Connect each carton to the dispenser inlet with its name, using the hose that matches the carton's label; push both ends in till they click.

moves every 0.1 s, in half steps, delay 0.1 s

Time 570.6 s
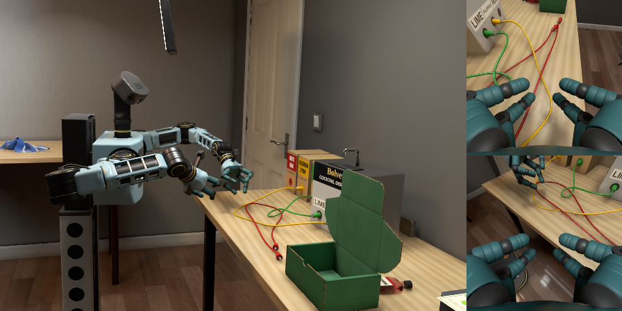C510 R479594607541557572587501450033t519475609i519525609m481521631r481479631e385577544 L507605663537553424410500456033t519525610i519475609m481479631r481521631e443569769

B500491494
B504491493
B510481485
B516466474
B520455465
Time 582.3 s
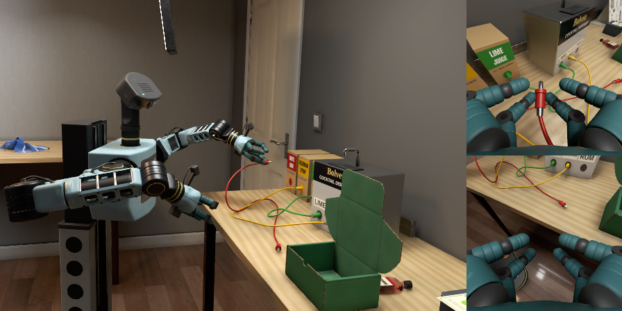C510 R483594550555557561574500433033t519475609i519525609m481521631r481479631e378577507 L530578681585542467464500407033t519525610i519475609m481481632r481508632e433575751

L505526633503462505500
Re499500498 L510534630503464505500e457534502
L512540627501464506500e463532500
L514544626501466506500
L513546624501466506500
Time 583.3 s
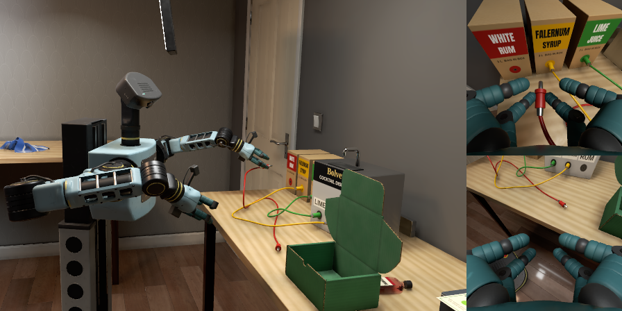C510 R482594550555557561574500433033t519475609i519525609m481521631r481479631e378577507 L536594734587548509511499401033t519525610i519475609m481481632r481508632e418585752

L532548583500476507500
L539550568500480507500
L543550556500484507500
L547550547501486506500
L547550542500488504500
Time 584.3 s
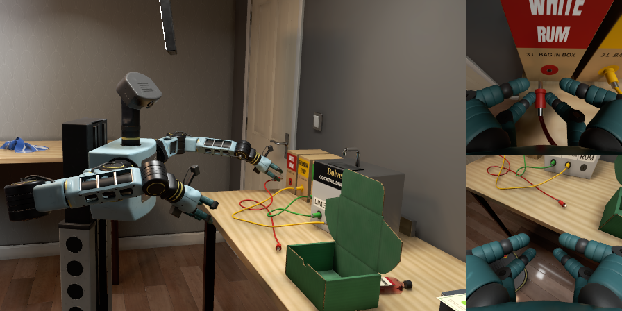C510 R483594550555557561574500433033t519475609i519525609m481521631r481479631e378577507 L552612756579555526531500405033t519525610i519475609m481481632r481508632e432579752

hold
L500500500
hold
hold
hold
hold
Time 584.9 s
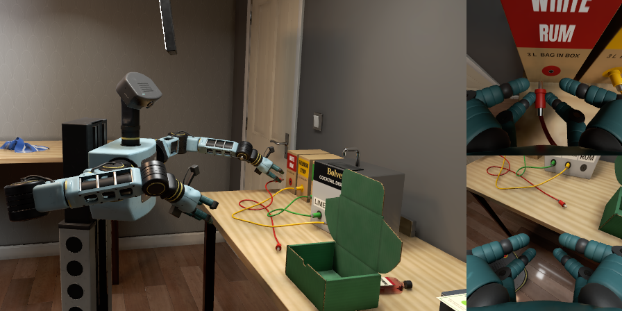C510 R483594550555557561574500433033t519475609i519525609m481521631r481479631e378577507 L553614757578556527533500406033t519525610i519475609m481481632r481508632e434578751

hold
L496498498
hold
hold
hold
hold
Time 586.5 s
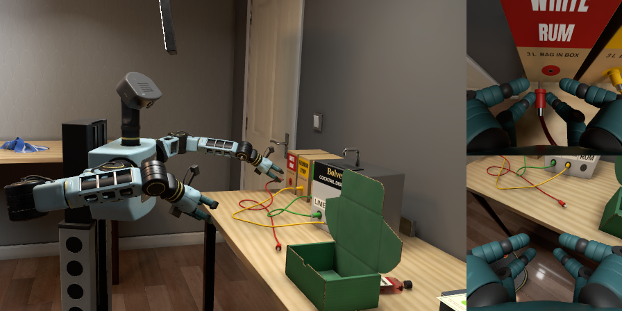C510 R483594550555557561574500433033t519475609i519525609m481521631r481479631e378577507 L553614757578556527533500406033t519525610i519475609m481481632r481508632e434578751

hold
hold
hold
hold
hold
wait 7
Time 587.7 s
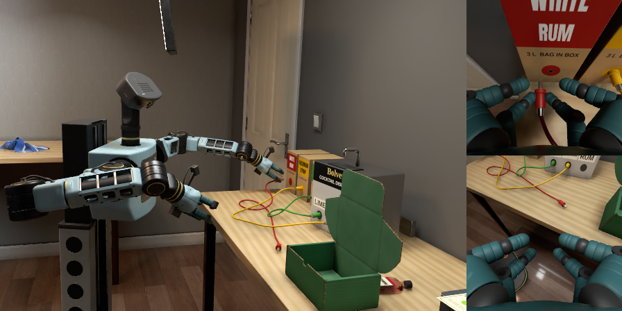C510 R483594550555557561574500433033t519475609i519525609m481521631r481479631e378577507 L553614757578556527533500406033t519525610i519475609m481481632r481508632e434578751

hold
hold
hold
hold
hold
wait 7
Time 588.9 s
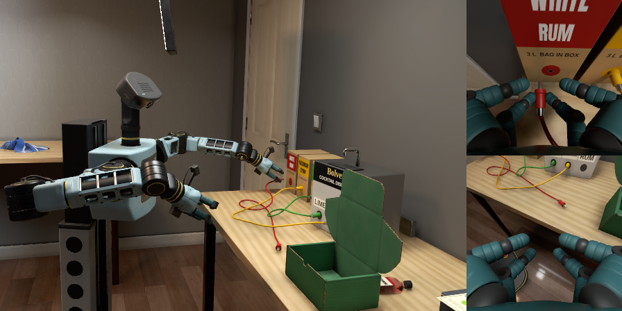C510 R483594550555557561574500433033t519475609i519525609m481521631r481479631e378577507 L553614757578556527533500406033t519525610i519475609m481480632r481508632e434578751

hold
hold
hold
hold
hold
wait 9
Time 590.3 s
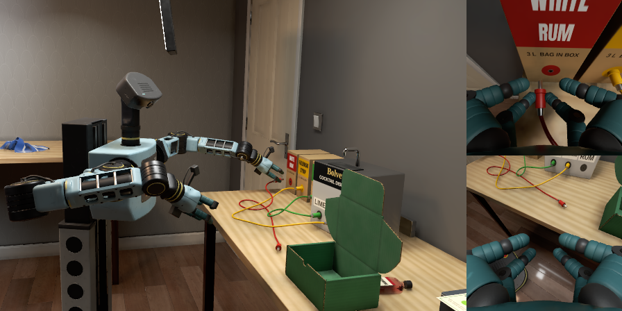C510 R483594550555557561574500433033t519475609i519525609m481521631r481479631e378577507 L553614757578556527533500406033t519525610i519475609m481480632r481508632e434578751

hold
hold
hold
hold
hold
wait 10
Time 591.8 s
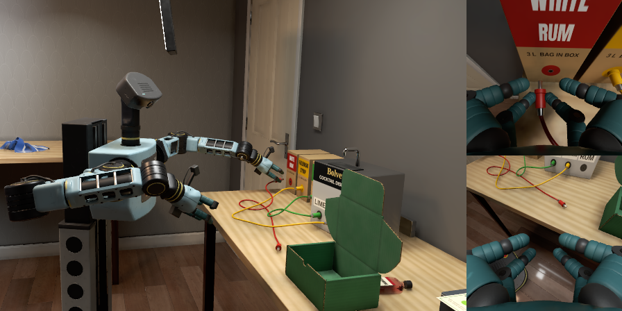C510 R483594550555557561574500433033t519475609i519525609m481521631r481479631e378577507 L553614757578556527533500406033t519525610i519475609m481480632r481508632e434578751

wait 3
L511500491499504503500
L522502485499506505500
L529504481497508506500
L526504485
L520502491498504504500
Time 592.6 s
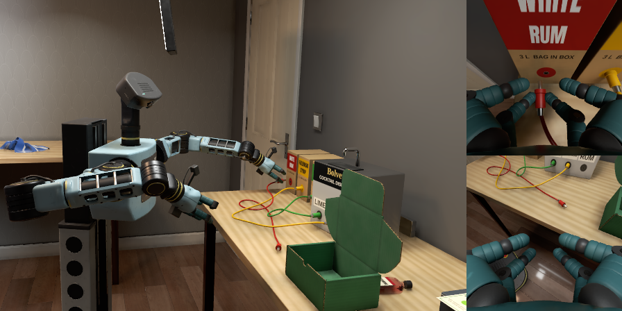C510 R483594550555557561574500433033t519475609i519525609m481521631r481479631e378577507 L556614755578558525531500405033t519525610i519475609m481480632r481508632e438577750

L513498499e519488494
L512498500e515490494
L509498504e513488495
L509498504
L509496504
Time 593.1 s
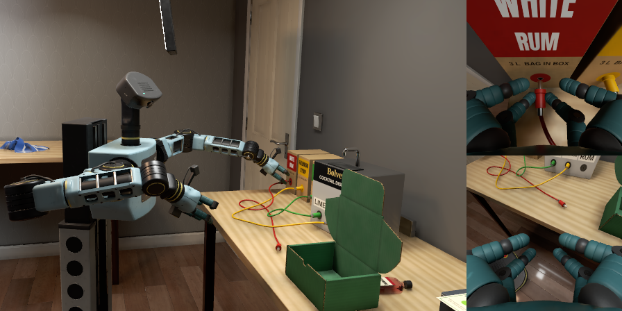C510 R483594550555557561574500433033t519475609i519525609m481521631r481479631e378576507 L560615754577560523529500404033t519525610i519475609m481480632r481508632e442575749

L508498502
L505498501
L505498501
hold
hold
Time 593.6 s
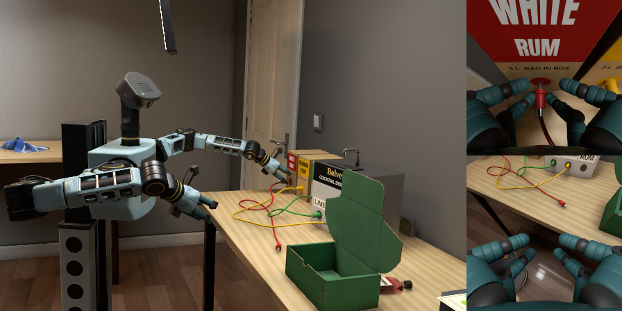C510 R482594550555557561574500433033t519475609i519525609m481521631r481479631e378576507 L561615755577560523529500404033t519525610i519475609m481480632r481507631e443574749

hold
L496500500
L489500497
hold
L492502498499500503500
L497500499
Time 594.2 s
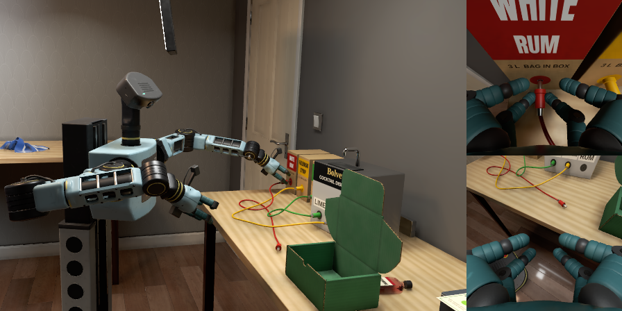C510 R483594550555557561574500433033t519475609i519525609m481521631r481479631e378576507 L561615755577560523529500404033t519525610i519475609m481480632r481507631e442574749

L504500502
L509498504
L511498503
hold
L503498501
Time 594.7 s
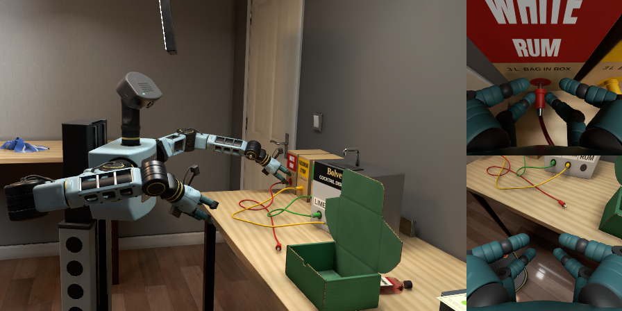C510 R483594550555557561574500433033t519475609i519525609m481521631r481479631e378576507 L562615755576561523529500404033t519525610i519475609m481480632r481507631e444574748

hold
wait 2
L501500502501500497500
L504500502501500495500
L505500501504500491500
L506498503505500485500
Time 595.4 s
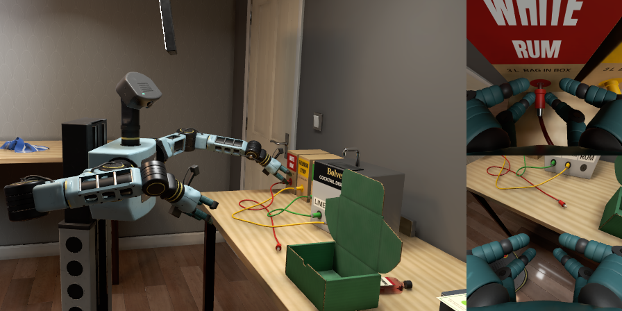C510 R482594550555557561574500433033t519475609i519525609m481521631r481479631e378576507 L562615755576560523529500404033t519525610i519475609m481480632r481507631e444574748

L506498503506500483500
L506498503505502481500
L505500501504502484500
L505500501505502488500
hold
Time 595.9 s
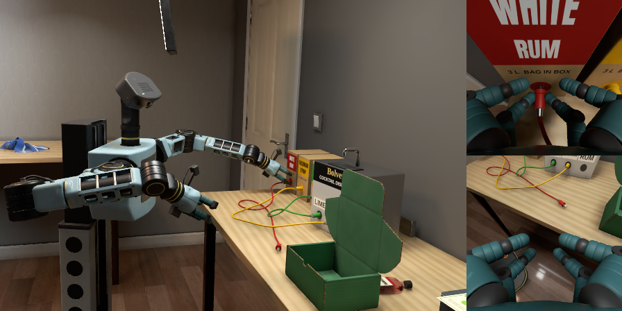C510 R482594550555557561574500433033t519475609i519525609m481521631r481479631e378576507 L563615756582551525529500404033t519525610i519475609m481480632r481507631e443575749

hold
L506498503501500497500
hold
hold
hold
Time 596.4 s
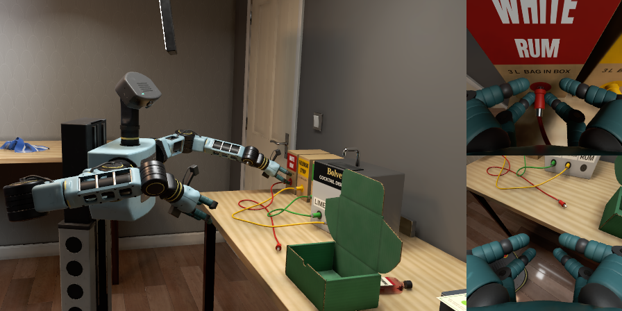C510 R482594550555557561574500433033t519475609i519525609m481521631r481479631e378576507 L563615756583549525529500404033t519525610i519475609m481480632r481507631e442576749

Lm500498498r500509499
Lm500497497r500508499
L505500501m500495497r500508498
Lm500497498r500509499
Lm500500501r500509501
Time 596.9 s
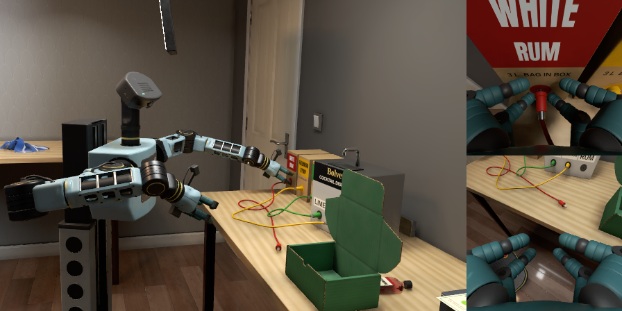C510 R483594550555557561574500433033t519475609i519525609m481521631r481479631e378576507 L564615756584549525529500404033t519525610i519475609m481477630r481513630e443576749

Lm500502502r500506502
Lm500503502
hold
hold
L496498500495500499500
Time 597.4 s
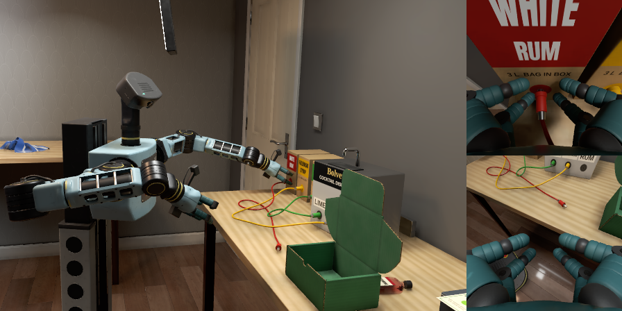C510 R483594550555557561574500433033t519475609i519525609m481521631r481479631e378576507 L564615756584549525529500404033t519525610i519475609m481478631r481522631e443576749

L490498499488500495500
L480500502479498491500
L473502502471498489500
L467502503464498489500
L467502503463498487500
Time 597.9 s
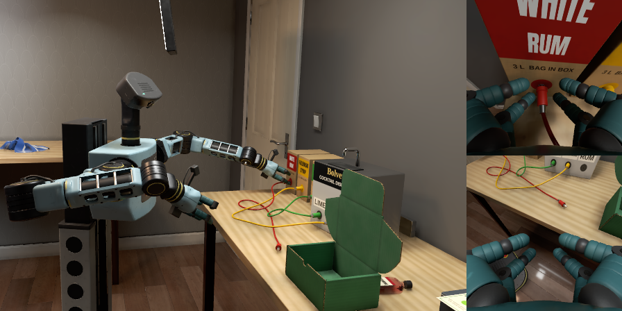C510 R483594550555557561574500433033t519475609i519525609m481521631r481479631e378576507 L561615756586548520530487405033t519525610i519475609m481479631r481522631e439577750

L471502503469498490500
L479502503477500492500
L488500500486500496500
hold
hold
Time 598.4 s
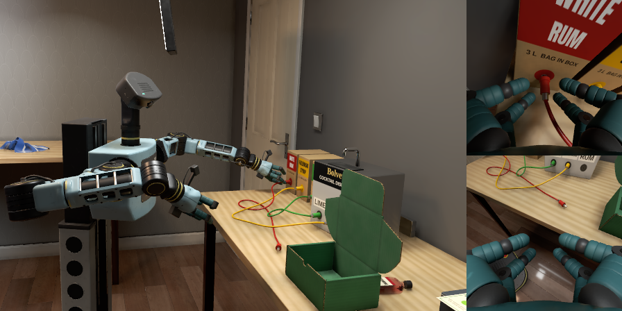C510 R483594550555557561574500433033t519475609i519525609m481521631r481479631e378576507 L557616756588546512529468410033t519525610i519475609m481479631r481521631e433579752

L497498499
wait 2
Lm500511500r500489500
hold
Lm500512499r500488499
Lm500508499r500491499
Lm500507498r500489497
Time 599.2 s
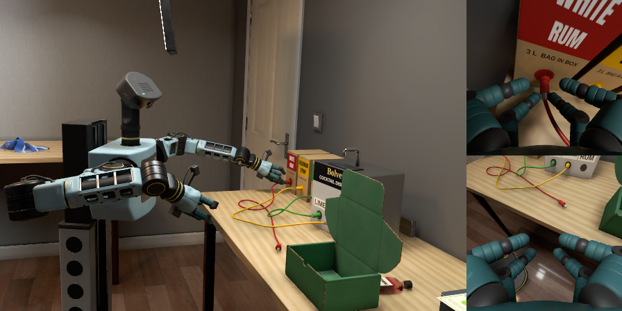C510 R483594550555557561574500433033t519475609i519525609m481521631r481479631e378576507 L557616756588546512529468410033t519525610i519475609m481488631r481512631e432579752

Lm500511497r500486496
Lm500515495r500484494
Lm500517494r500483493
Lm500519491r500482491
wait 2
L508498502
L517498506502500499500
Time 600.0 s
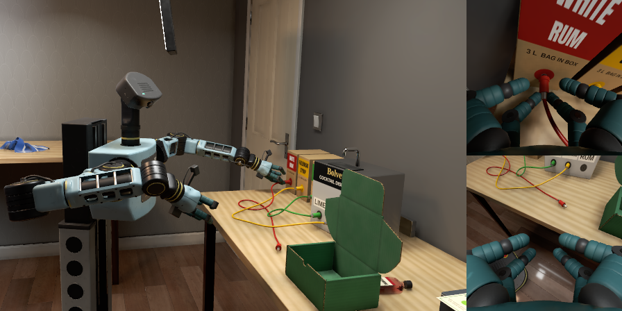C510 R483594550555557561574500433033t519475609i519525609m481521631r481479631e378576507 L557616756588546512529468410033t519525610i519475609m481490632r481510632e432579752

L520498502511500503500
L519498501523500508500
L518498499531500510500m500506497r500494497
L518500499535500510500m500509496r500491496
L517500497538500510500m500512494r500488494
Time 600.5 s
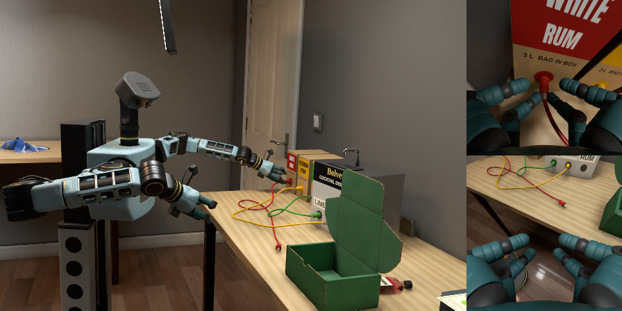C510 R482594550555557561574500433033t519475609i519525609m481521631r481479631e378576507 L558615756586548516530477407033t519525610i519475609m481490631r481510631e435578751

L517500497538500510500m500516493r500484493
L514500497538500510500m500517493r500483493
L516502496538500510500m500516493r500484493
L513502495538500510500
L511502496538500510500
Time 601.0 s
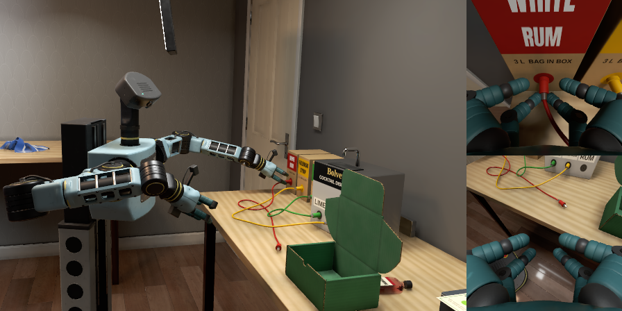C510 R482594550555557561574500433033t519475609i519525609m481521631r481479631e378576507 L559616755582549529531505405033t519525610i519475609m481490631r481510631e439577750

L510502494536500511500
L513502495535500510500e530486488
L511502496525500507500
L511500499515502503500
hold
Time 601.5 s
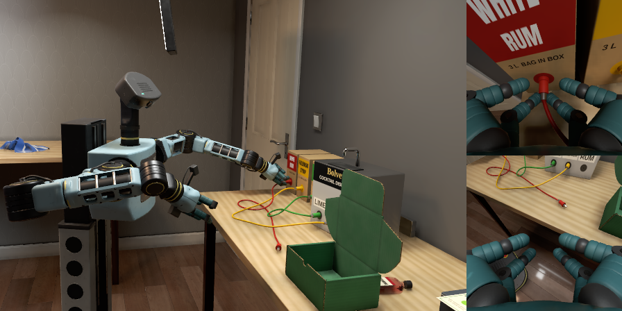C510 R482594550555557561574500433033t519475609i519525609m481521631r481479631e378577507 L560616755578547541530530409033t519525610i519475609m481490631r481509630e444576748

hold
hold
L499498498
L491496496
L491496496
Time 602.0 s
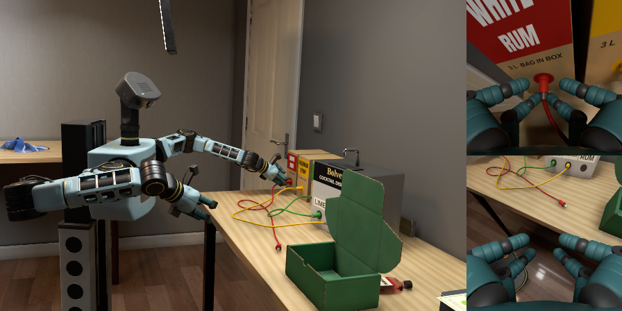C510 R482594550555557561574500433033t519475609i519525609m481521631r481479631e378577507 L560616755578546542529532410033t519525610i519475609m481490631r481509630e444575748

hold
Lm500506499r500497500
Lm500509498r500495499
L494496497m500513496r500493498
Lm500516493r500489496
